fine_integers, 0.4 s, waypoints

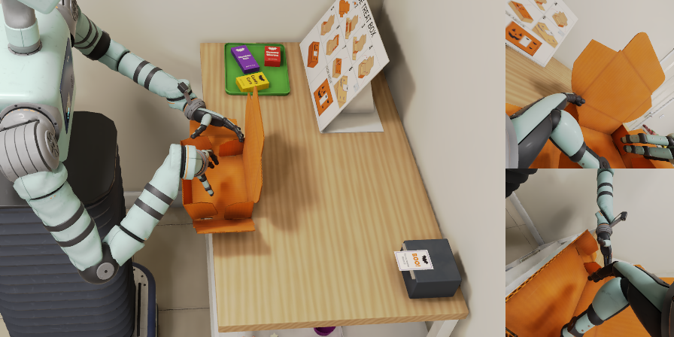R 405 -46 945, 44 -2 -90, 10 100 3, 81, tips 14 -9 104, 18 82 106, 5 90 105. L 426 92 943, 1 -100 -6, -99 -2 12, 81, tips 13 25 95, 18 -103 96, 8 -106 95. Base. Camera 330 -1157 2190, 11 67 -73, 99 -9 6
40481,-4589,94506,1369,26808,89,8060,1445,-870,10361,1780,8204,10644,495,8966,10537,42565,9159,94294,13207,-11541,10954,8060,1256,2456,9484,1832,-10275,9560,830,-10554,9545,0,0,0

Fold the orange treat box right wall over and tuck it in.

30573,-2941,94312,1542,22825,780,8060,1245,-1070,10360,1790,8839,10401,333,8978,10514,42673,9150,94047,13261,-11380,10810,7967,1276,2485,9413,1765,-10361,9507,-120,-10364,9645,-18,-51,8
